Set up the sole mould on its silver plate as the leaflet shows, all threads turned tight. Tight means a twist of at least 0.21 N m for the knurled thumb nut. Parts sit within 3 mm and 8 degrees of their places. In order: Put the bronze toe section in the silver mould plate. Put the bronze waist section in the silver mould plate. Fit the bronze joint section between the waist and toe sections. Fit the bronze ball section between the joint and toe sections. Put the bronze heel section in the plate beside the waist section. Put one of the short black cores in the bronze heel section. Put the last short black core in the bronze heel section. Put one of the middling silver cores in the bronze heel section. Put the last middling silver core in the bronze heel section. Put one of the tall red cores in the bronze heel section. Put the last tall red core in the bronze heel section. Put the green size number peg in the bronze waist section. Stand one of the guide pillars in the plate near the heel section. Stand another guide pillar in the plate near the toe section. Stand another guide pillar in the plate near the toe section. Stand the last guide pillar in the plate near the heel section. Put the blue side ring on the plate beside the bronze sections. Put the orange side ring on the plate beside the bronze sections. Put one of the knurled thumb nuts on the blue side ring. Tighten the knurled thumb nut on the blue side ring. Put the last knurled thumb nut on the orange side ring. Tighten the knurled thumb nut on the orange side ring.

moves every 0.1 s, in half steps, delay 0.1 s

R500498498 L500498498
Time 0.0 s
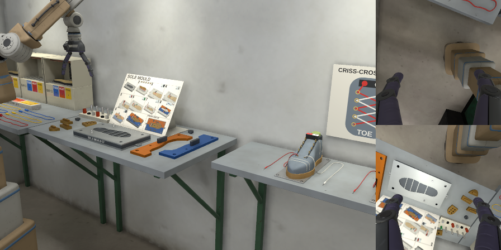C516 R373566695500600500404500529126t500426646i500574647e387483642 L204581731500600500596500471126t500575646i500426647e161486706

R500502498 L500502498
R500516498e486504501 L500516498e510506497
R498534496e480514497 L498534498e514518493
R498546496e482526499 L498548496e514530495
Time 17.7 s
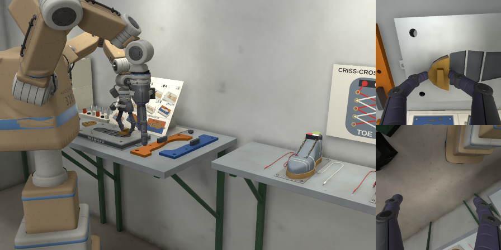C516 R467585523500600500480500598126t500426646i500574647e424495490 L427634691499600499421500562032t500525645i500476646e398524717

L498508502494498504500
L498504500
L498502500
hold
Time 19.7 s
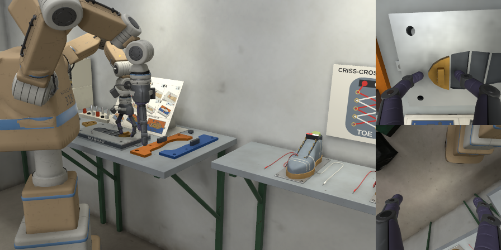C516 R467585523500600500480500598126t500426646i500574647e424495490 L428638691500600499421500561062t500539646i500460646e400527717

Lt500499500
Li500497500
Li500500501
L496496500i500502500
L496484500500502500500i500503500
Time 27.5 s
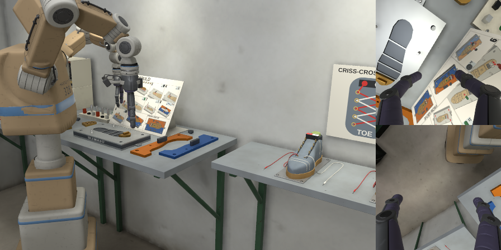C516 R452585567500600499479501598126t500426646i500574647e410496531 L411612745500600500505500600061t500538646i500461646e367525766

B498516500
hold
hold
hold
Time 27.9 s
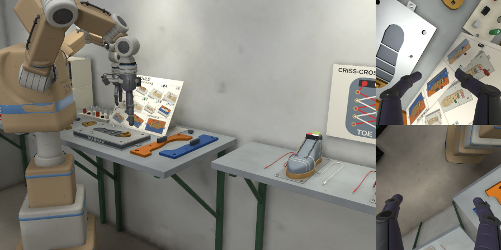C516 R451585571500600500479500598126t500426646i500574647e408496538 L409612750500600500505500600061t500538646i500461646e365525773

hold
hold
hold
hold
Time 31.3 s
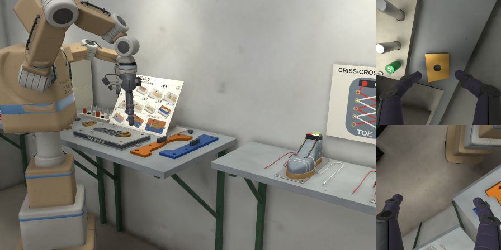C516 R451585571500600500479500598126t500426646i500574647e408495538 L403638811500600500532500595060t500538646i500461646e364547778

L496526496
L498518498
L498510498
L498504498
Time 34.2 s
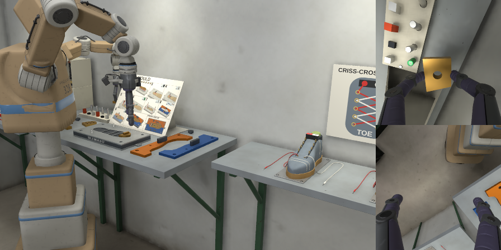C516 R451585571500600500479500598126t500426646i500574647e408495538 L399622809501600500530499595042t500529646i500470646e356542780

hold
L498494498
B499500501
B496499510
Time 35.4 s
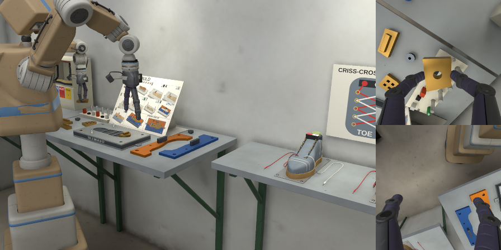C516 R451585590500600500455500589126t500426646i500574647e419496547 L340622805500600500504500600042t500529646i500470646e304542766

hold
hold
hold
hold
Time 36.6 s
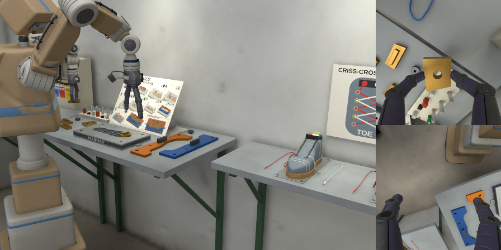C516 R451585592500600500453500588126t500426646i500574647e419495547 L336622803500600500500500600042t500529646i500470646e301542765

L543498431500484500500
L554498414500478500500
L562498404500474500500
L564500402498474498500e528490502
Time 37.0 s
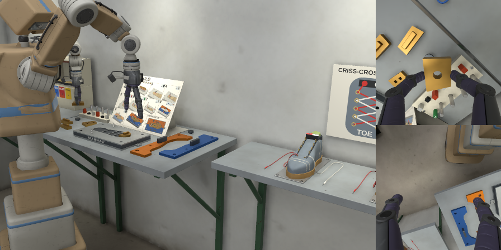C516 R451585591500600500453500588126t500426646i500574647e419495547 L347623788499600501486499599042t500529646i500470646e301542765

L565502399498474498500e540486501
L565502399498474498500e554478498
L563502400498472500500e562478498
L564500402498472500500e572480495
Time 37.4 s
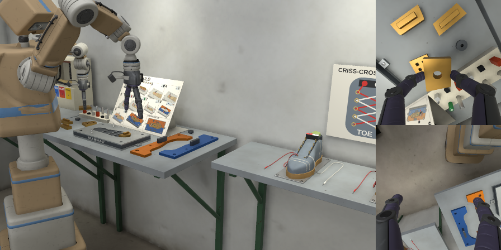C516 R451585591500600500453500588126t500426646i500574647e419496547 L359624771500600501470499595042t500529646i500470647e307539765

L565500399498474498500e580484491
L564502402498476498500e585490484
L564502404498474498500e591492478
L564504404498474500500e592496474
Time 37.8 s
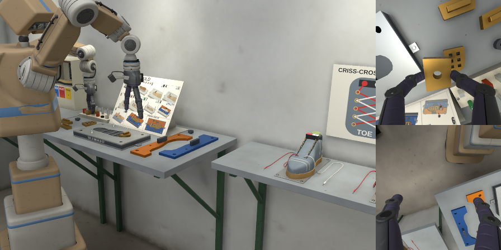C516 R451585591500600500453500588126t500426646i500574647e419495547 L375626748500600501450499586042t500529646i500470647e328536762

L564504404498474500500e598500463
L564504402498474498500e593502458
L564504404498474498500e591494448
L562506406500474498500e592492436
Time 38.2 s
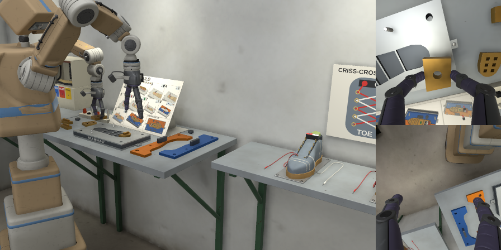C516 R451585591500600500453500588126t500426646i500574647e419495547 L387627730499600501436499577042t500529646i500470647e343536757

L560506408500474498500e586500432
L554510414500476498500e574510435
L542516435498482498500
L527516458498490498500
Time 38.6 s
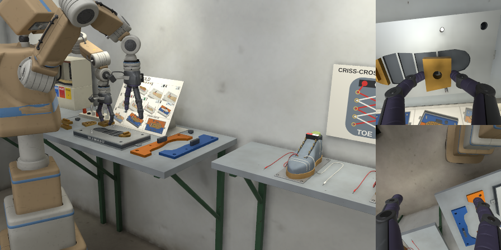C516 R451585591500600500453500588126t500426646i500574647e419495547 L401631711499600501423499563042t500529646i500470647e364536741

L511510483t500478493i500534487
L500500496500498498500
L496496500
hold
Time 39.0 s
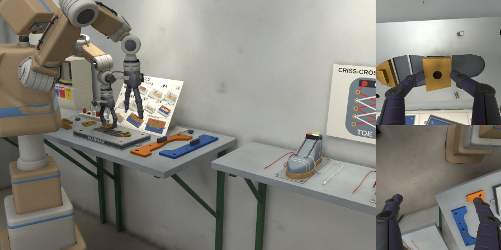C516 R451585591500600500453500588126t500426646i500574647e419495547 L403633708500600500421500562042t500529646i500470647e366538739

hold
hold
L496496502
L494496502
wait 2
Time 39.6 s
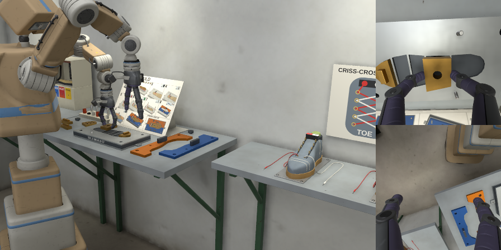C516 R451585591500600500453500588126t500426646i500574647e419495547 L402633708500600500421500562042t500529646i500470647e366538739

hold
L500506504496500502500
L501516508492502505500
L500516506490502505500
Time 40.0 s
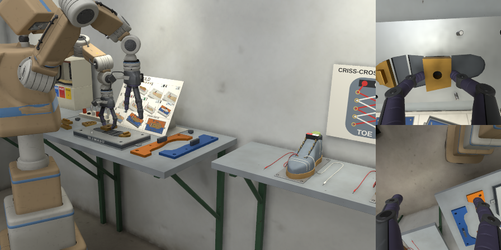C516 R451585591500600500453500588126t500426646i500574647e419495547 L402634709499600499421500562042t500529646i500470647e366539739

L500510504492500505500
L498504500
L498500500
L498498500
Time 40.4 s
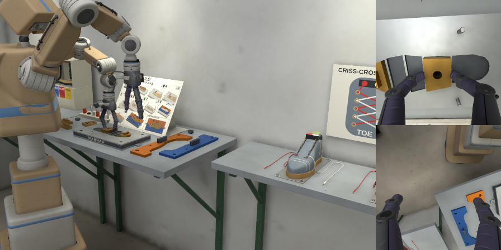C516 R451585591500600500453500588126t500426646i500574647e419495547 L403637709496600494422500562042t500529646i500470647e366542740

L498498502502500498500
L498498500504500496500
L496498500506500496500
L496496498504500496500
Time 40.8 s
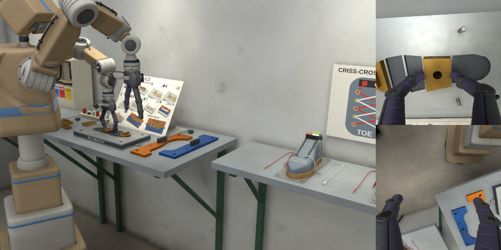C516 R451585591500600500453500588126t500426646i500574647e419495547 L403638709498600496422501562042t500529646i500470647e366542740

L496496498504500498500
L496496500502500498500
hold
L498496500
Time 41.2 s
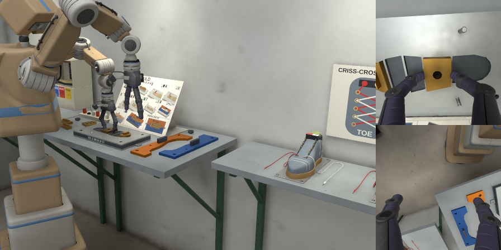C516 R451585591500600500453500588126t500426646i500574647e419495547 L403638709499600498422501562042t500529646i500470647e366542740

hold
L496498500t500484495i500526491
Lt500494499i500509498
Lt500501500i500499500
L498496500t500503500i500497500
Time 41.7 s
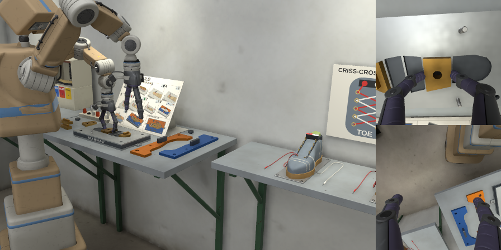C516 R451585591500600500453500588126t500426646i500574647e419495547 L403638709499600498422501562043t500529646i500470647e366542740

Lt500505500i500495500
Lt500517500i500484500
Lt500522500i500480500
Lt500517500i500484500
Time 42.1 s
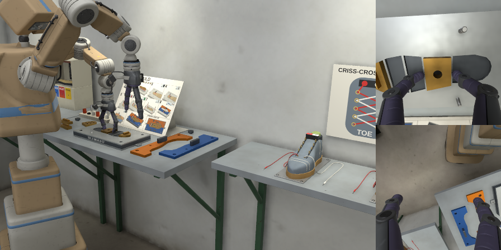C516 R451585591500600500453500588126t500426646i500574647e419495547 L403638709499600498422501562056t500536646i500464647e366542740

hold
Lt500501500
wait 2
L496494500
L492480505
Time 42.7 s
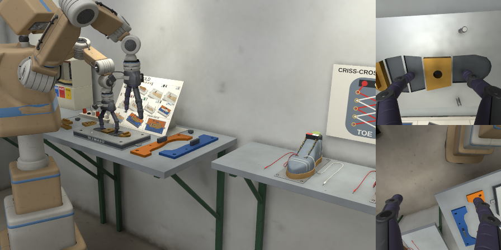C516 R451585591500600500453500588126t500426646i500574647e419495547 L403638709499600498422501562087t500552646i500448647e366542740

L487464511
L464458530
L437462552
L420472567500498500500e426478559
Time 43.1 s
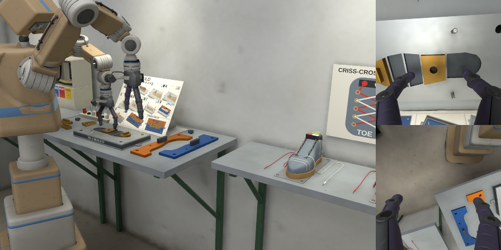C516 R451585591500600500453500588126t500426646i500574647e419495547 L400632712500600498422501562088t500552646i500448647e362538744

L415482574e418484558
L415490574500498502500
L415496574
L413500576502498502500
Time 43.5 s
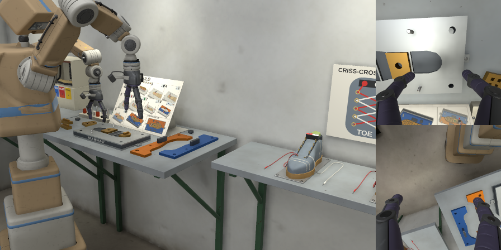C516 R451585591500600500453500588126t500426646i500574647e419495547 L381628729500600498421501561088t500552646i500448647e339535759

L413500576
L415502576
L415506574500498502500
L417508574e396520511
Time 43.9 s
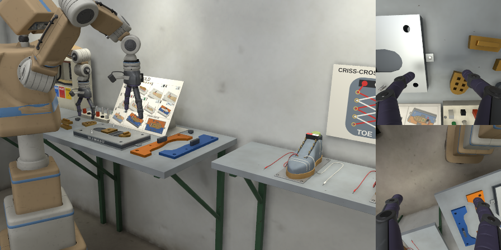C516 R451585591500600500453500588126t500426646i500574647e419495547 L365629743500600499420501561088t500552646i500448647e321538764

L415508574502498500500e398522501
L419508572
L419512572502498502500
L419516572502498502500
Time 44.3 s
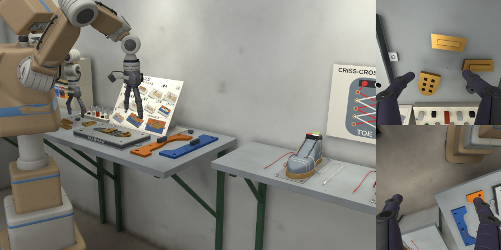C516 R451585591500600500453500588126t500426646i500574647e419495547 L347631758501600499420501560088t500552646i500448647e298544765

L424518565
L443520550
L466520530504498502500
L485512515
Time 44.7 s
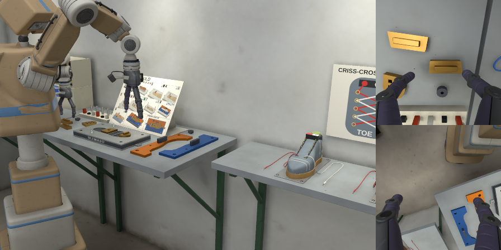C516 R451585591500600500453500588126t500426646i500574647e419495548 L331636772500600499419501559088t500552646i500448647e283552761

hold
hold
hold
hold
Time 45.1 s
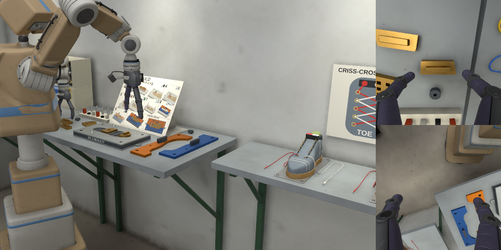C516 R451585591500600500453500588126t500426646i500574647e419495548 L330637773500600500419500558088t500552646i500448647e282552761

hold
L502496494
hold
L502496496
hold
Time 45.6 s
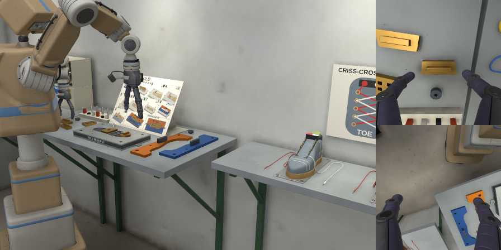C516 R451585591500600500453500588126t500426646i500574647e419495548 L330637773500600500419499558088t500552646i500448647e282552761

hold
L496510498
L496522498
L496526496
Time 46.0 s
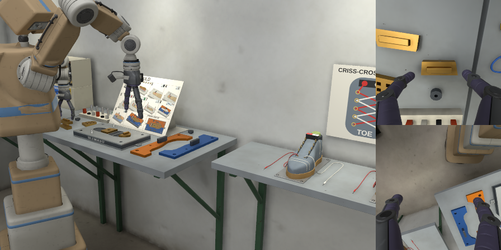C516 R451585591500600500453500588126t500426646i500574647e419495548 L330639773499600500419499558088t500552646i500448647e283552761

L498524496
L498518498
L500510498500500498500
L500504498
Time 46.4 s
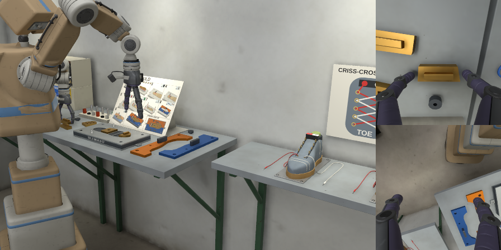C516 R451585591500600500453500588126t500426646i500574647e419495548 L330644773499600500419499558088t500552646i500448647e284552761

hold
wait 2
Lt500494500i500504500
hold
Li500504500
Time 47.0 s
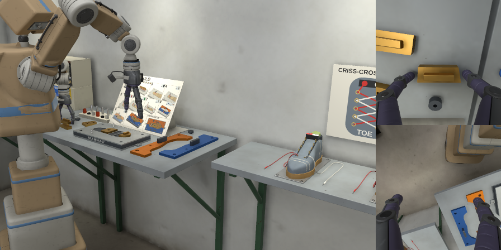C516 R451585591500600500453500588126t500426646i500574647e419495548 L330645773500600500419500558086t500551646i500448647e284552761

Li500504500
Li500504500
Lt500504500i500504500
Li500505500
hold
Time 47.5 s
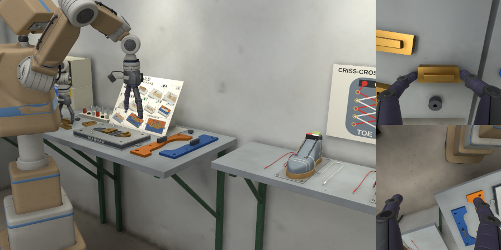C516 R451585591500600500453500588126t500426646i500574647e419495548 L330645773500600500419500558078t500550646i500455647e284552761

Lt500498500i500501500
Lt500489500i500513499
Lt500480498i500526495
Lt500476496i500535492
Lt500478497
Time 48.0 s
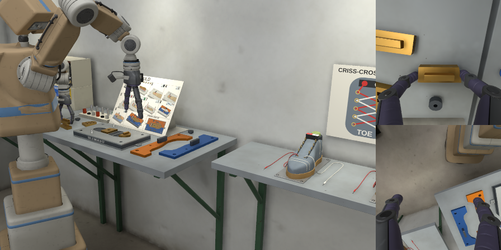C516 R451585591500600500453500588126t500426646i500574647e419495548 L330645773500600500419500558070t500545646i500458646e284552761

Lt500475496i500536491
L504488494500504500500
L513476485500508500500
L530468470500516500500
L553464450500528500500
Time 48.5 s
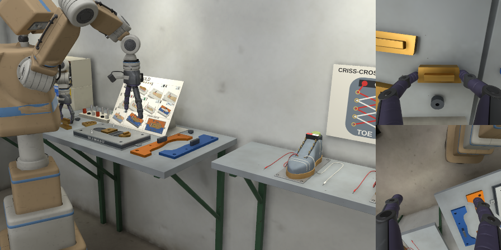C516 R451585592500600500453500588126t500426646i500574647e419495548 L331643772500600500420500560070t500545646i500458646e284552761

L566468437500538500500
L570474433500540500500
L574476433500540500500
L572478433500540500500
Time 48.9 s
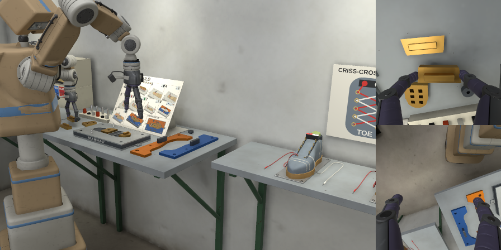C516 R451585591500600500453500588126t500426646i500574647e419495548 L346637759500600500440500580070t500545646i500458646e300546765

L572480431500542500500
L570480433500540500500
L572480433498540500500
L572482435498540500500
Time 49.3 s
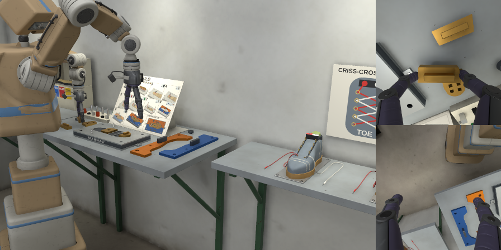C516 R451585591500600500453500588126t500426646i500574647e419495547 L361634746499600501466499594070t500545646i500458646e321541765

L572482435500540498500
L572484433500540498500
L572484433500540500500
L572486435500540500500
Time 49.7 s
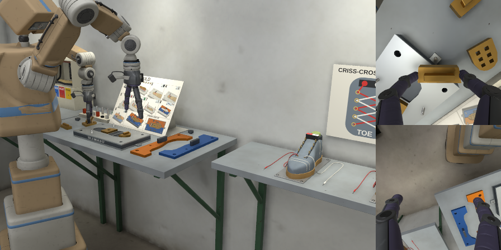C516 R451585591500600500453500588126t500426646i500574647e419495547 L375632734500600500491500600070t500545646i500458646e335539761

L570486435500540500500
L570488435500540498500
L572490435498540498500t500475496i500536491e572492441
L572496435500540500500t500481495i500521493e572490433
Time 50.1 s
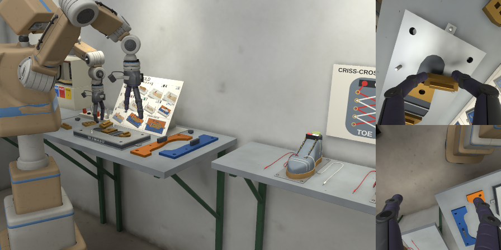C516 R451585591500600500453500588126t500426646i500574647e419495547 L391629721500600500520500598026t500526643i500483641e353538751

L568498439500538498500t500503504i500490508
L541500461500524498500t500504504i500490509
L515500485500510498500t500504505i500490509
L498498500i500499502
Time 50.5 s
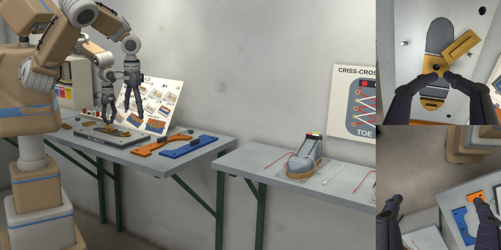C516 R451585591500600500453500588126t500426646i500574647e419495547 L404629709499600500544500590014t500520645i500488644e366537739

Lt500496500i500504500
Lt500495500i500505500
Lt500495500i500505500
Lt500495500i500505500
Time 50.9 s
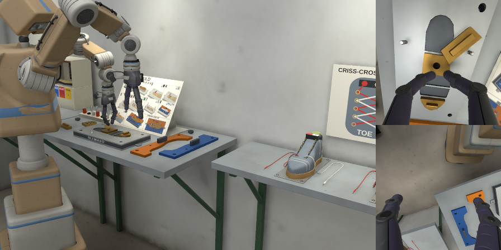C516 R451585591500600500453500588126t500426646i500574647e419495547 L404629709500600500544500590010t500516646i500489647e366537739

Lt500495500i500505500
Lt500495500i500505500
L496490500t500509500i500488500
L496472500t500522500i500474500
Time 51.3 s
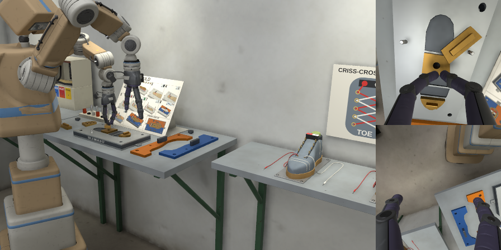C516 R451585591500600500453500588126t500426646i500574647e419496547 L404629709500600500544500590000t500510646i500494647e366536739

L498454500t500532500i500463500
L498446500t500530500i500467500e491456493
L496454500e493456488
L496472500
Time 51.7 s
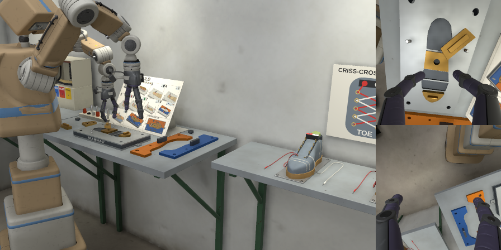C516 R451585591500600500453500588126t500426646i500574647e419495547 L405622709500600500544500590060t500540647i500463647e364531738

hold
hold
hold
hold
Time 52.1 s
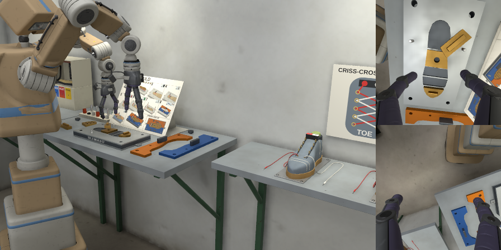C516 R451585591500600500453500588126t500426646i500574647e419495547 L404618709500600500544500590080t500549646i500453647e364527738

hold
L494500502
hold
hold
L496498502500498500500i500499500
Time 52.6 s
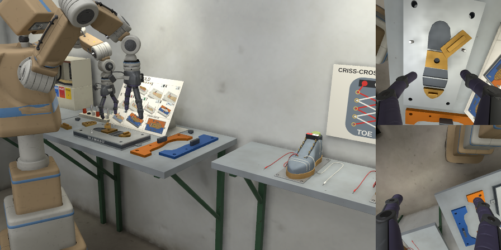C516 R451585591500600500453500588126t500426646i500574647e419495547 L404619709500600500544500590080t500549646i500452647e363528738

L493500513498486500500t500504500i500496500
L489504523494474500500
L488506527492468501500
L486506529492466501500i500498500
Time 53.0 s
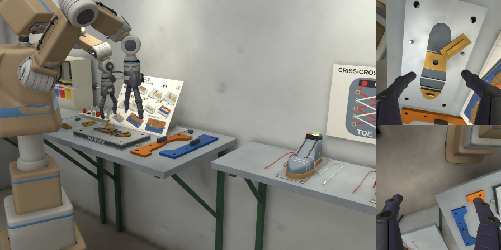C516 R451585591500600500453500588126t500426646i500574647e419495547 L403619711500600498536502593085t500552646i500450647e362529740

L486508529492464501500
L488508527492466501500
L488510527494464498500
L488510527494464498500
